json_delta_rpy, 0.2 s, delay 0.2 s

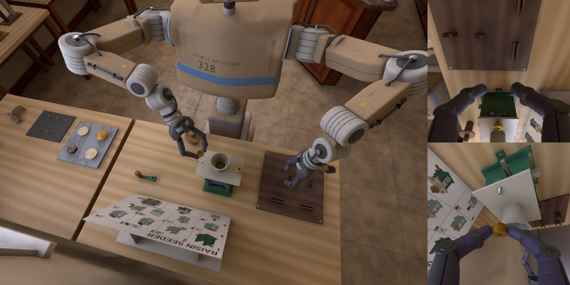R 396 -20 209, 31 56 -77, -87 49 0, 20, tips 0 -17 145, 0 19 146. L 395 299 176, 0 -22 -98, 100 6 -1, 34, tips 0 26 146, 0 -25 146. Base. Camera 706 144 913, -45 -15 -88, -25 97 -4

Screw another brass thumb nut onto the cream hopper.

{"right": {"position": {"x": 1.1, "y": -1.1, "z": -20.8}, "rotation": {"roll": 0.2, "pitch": -0.3, "yaw": -0.5}, "grip": 0.04}, "left": {"position": {"x": 1.6, "y": -43.5, "z": -0.5}, "rotation": {"roll": 3.7, "pitch": 1.2, "yaw": 11.1}}}
